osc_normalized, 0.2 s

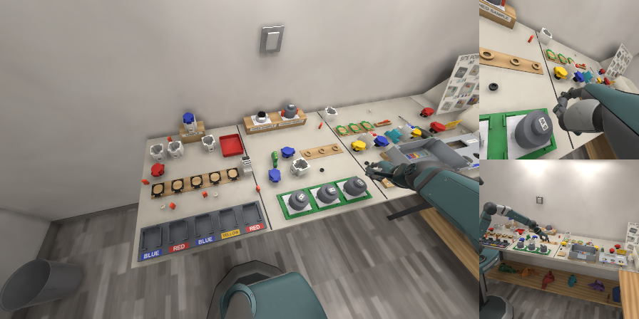R 483 391 105, -3 -3 -100, 75 66 -4, 0, tips 33 78 95, 28 110 121, 5 40 64. Base. Head 76 55. Camera -42 244 633, 14 56 -82, 97 -24 0

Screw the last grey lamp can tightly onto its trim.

[0.015, 0.051, -0.010, 0.012, -0.016, 0.007, 1.00, 0.000, 0.000, 0.000, 0.000, 0.000, 0.000, 0.000, 0.000, 0.000, 0.000, 0.000, 0.000, 0.000, 0.000]
